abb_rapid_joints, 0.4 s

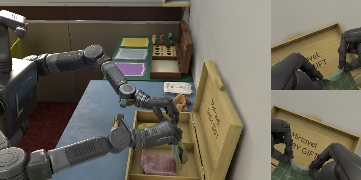R joints 98 48 -89 81 -142 13 -113, 745 -204 984, 59 41 -69, 73 8 68, 0, tips 15 36 124, 24 48 125, 7 48 124, -10 43 56, -22 42 51. L joints 111 4 -112 65 14 -34 117, 745 -118 984, 59 -41 -69, -73 9 -68, 0, tips 18 -34 125, 24 -48 125, 6 -44 124, -10 -43 55, -22 -42 51. Torso joints 182. Base. Camera 672 -943 1561, -8 88 -47, 100 8 -1
T_ROB_R: MoveAbsJ [98.0,47.9,-89.1,80.7,-142.2,12.9,-113.1], vmax, fine, tool0;
T_ROB_R: g_MoveTo 0.0;
T_ROB_R: Set_thumb [15.3,36.3,124.5];
T_ROB_R: Set_index [24.1,48.0,125.0];
T_ROB_R: Set_middle [6.6,47.9,124.0];
T_ROB_R: Set_ring [-10.0,43.2,55.8];
T_ROB_R: Set_little [-22.0,41.8,50.6];
T_ROB_L: MoveAbsJ [110.7,3.5,-111.6,65.1,14.0,-34.1,116.9], vmax, fine, tool0;
T_ROB_L: g_MoveTo 0.0;
T_ROB_L: Set_thumb [17.6,-34.4,125.4];
T_ROB_L: Set_index [24.2,-47.9,124.9];
T_ROB_L: Set_middle [5.6,-44.0,123.7];
T_ROB_L: Set_ring [-9.7,-43.5,55.5];
T_ROB_L: Set_little [-22.0,-42.1,50.6];
Set_torso [182.4];
Set_base [0.0,0.0,0.0];

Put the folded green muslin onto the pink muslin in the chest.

T_ROB_R: MoveAbsJ [82.7,40.5,-70.4,69.0,-149.0,5.2,-123.5], vmax, fine, tool0;
T_ROB_R: Set_thumb [19.0,69.7,108.6];
T_ROB_R: Set_index [18.1,31.9,117.6];
T_ROB_R: Set_middle [4.5,35.6,116.5];
T_ROB_R: Set_ring [-9.8,43.5,55.5];
T_ROB_R: Set_little [-21.5,41.3,51.2];
T_ROB_L: MoveAbsJ [100.9,-0.3,-106.6,51.4,-9.4,-29.8,126.6], vmax, fine, tool0;
T_ROB_L: Set_thumb [19.6,-71.1,107.5];
T_ROB_L: Set_index [18.2,-32.2,117.5];
T_ROB_L: Set_middle [4.4,-32.3,115.5];
T_ROB_L: Set_ring [-9.8,-43.7,55.3];
T_ROB_L: Set_little [-21.4,-41.4,50.9];
Set_base [0.1,0.0,0.0];
